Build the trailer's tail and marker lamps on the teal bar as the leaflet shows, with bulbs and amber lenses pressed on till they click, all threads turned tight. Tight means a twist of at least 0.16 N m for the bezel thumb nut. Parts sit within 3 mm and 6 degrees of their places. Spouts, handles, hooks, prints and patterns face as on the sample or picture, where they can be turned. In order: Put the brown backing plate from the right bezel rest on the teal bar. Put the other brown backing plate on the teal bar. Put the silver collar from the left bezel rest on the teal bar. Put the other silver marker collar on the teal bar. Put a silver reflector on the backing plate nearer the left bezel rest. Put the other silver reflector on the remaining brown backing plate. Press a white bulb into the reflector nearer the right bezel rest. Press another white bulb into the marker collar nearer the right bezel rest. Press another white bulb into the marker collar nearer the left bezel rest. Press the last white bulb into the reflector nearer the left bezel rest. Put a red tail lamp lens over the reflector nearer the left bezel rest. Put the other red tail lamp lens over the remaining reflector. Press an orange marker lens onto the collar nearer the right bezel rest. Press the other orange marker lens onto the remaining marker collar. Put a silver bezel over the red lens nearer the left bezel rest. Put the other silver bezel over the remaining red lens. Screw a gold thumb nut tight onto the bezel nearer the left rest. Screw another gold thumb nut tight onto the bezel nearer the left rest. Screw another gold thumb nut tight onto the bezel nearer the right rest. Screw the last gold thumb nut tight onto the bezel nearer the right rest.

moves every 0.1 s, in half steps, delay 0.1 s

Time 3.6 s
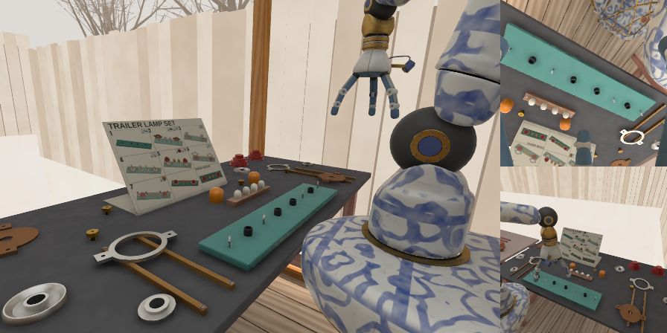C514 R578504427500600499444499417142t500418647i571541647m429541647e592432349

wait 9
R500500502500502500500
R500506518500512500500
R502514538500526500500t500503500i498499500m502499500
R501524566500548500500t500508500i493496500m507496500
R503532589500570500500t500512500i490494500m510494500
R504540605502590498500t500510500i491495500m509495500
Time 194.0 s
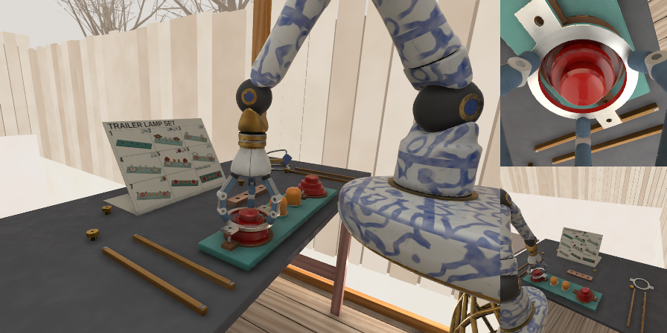C514 R503562390500600500493500400093t500447647i547527646m451528646e547432379

R500510500e492506501
R502510500e494506501
R502512500e492508501
R500512500e492508501
R500510500e492506501
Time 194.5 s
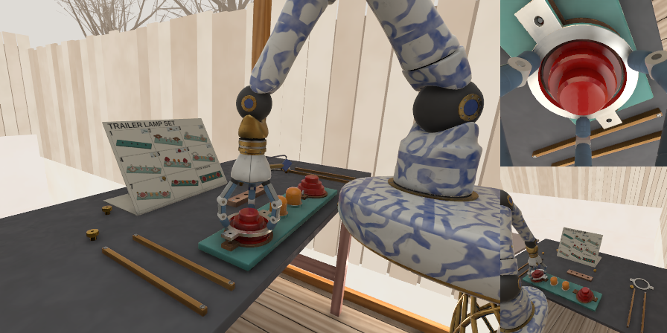C514 R503565390500600500493500400093t500447647i547527646m451528646e545433379

R500508500e492506501
R500510500e492506501
R500512500e492508501
R500510500e494506501
Re496504502
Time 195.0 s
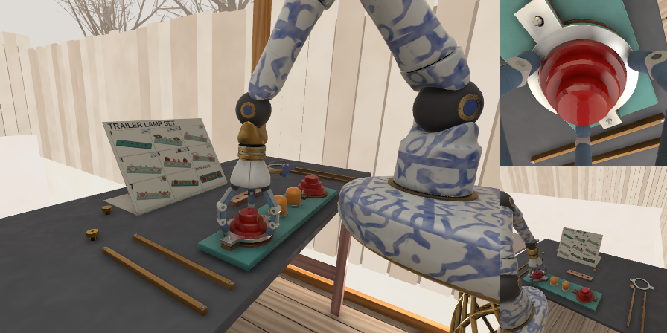C514 R503568390500600500493500400093t500447647i547527646m451528646e543435379

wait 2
R502500500t500520497i472484494m529484495
Rt500514499i479488498m522488498
Rt500503500i493497500m508496500
Rt500495500i503502500m499501500
Rt500494500i504503500m497502500
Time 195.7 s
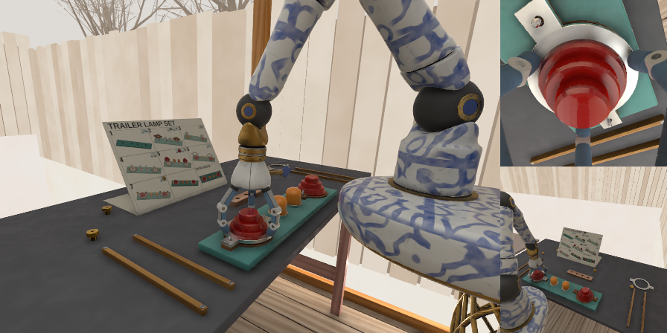C514 R503568390500600500493500400093t500446647i547527647m451528646e543435379

Rt500493500i505504500m497503500
Rt500494500i505504500m497503500
Ri503502500
Rt500498499i500501500m499500500
Rt500501500i499499500m500499500
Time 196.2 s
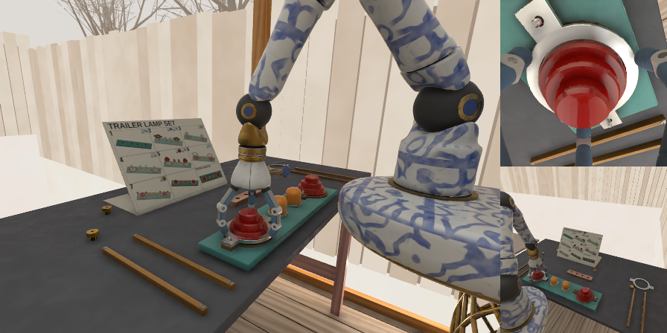C514 R503568390500600500493500400106t500438647i553531647m448530646e543435379

Rt500502500
Rt500502500m501500500
hold
R500496500t500502500
R500478500m501499500
R500456502t500502500i498499500
R499434506t500507500i489494500m510494500
R499424514t500501500i499499500m501499500
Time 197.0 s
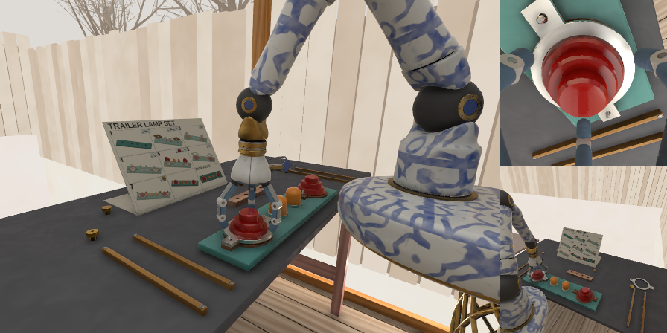C514 R503562391500600500493500400101t500442646i551529647m449529646e548431379

R500438542500502500500
R499462574500504500500t500497500e516490524
R496476606500506498500
R496480626500508498500
R499486637500510500500
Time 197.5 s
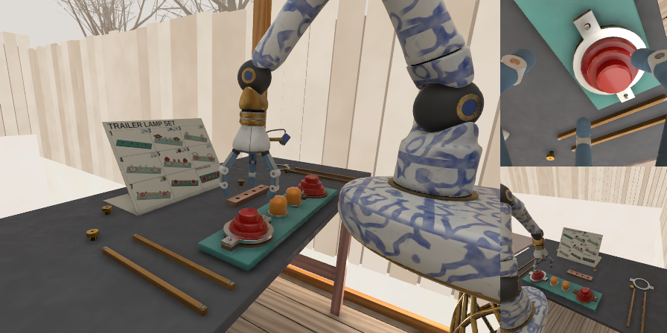C514 R502549408500600499489499401099t500442647i550529647m450529646e553428387

R499494637500510500500
R497504636502510500500
R497516636502508500500e466536559
R499526635502508500500
R497534630502508500500
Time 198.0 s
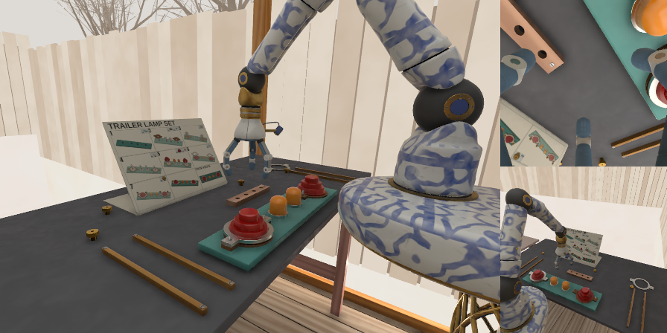C514 R502550444501600499481499402100t500442647i550529647m450529646e545436404

R498538624502508502500
R499540614502508502500
R497534588
R498524558502504502500
R499512528
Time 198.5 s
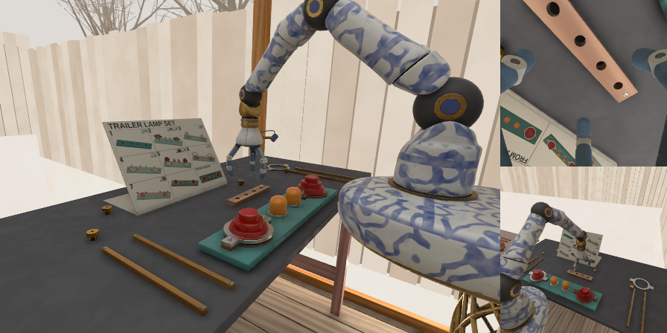C514 R501559473500600499475499403100t500442647i550529647m450529646e540449421

R499504508
R498502500502500500500
hold
hold
B500495500
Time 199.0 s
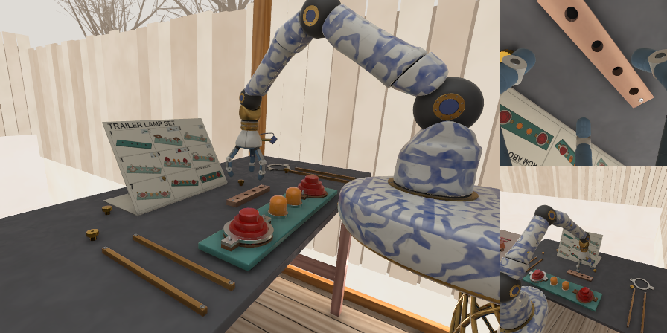C514 R501560475500600500474500403100t500442647i550529647m450529646e540450422

B501487500
B502477500
B504468500
B504459500
B505452500
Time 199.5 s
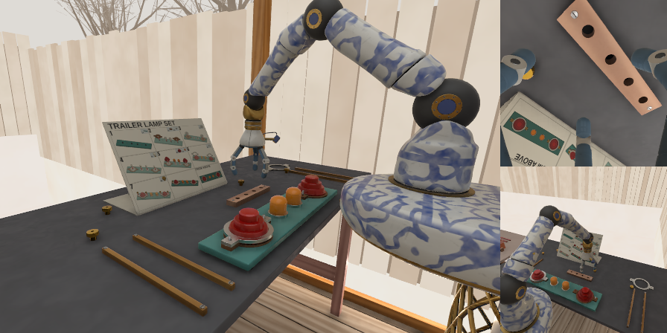C514 R506560484500600500474500403100t500442647i550529647m450529646e546450433

B505446500
B505442500
B506439500
R502498500 B506437500
B506437501
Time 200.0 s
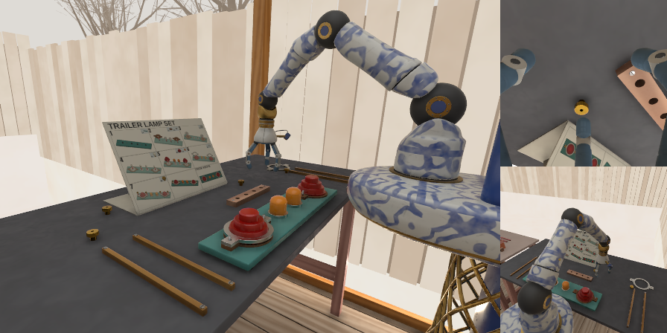C514 R520560511500600500474500403100t500442647i550529647m450529646e561450461

B506439501
B506442500
B505446500
B504452500
B504460500
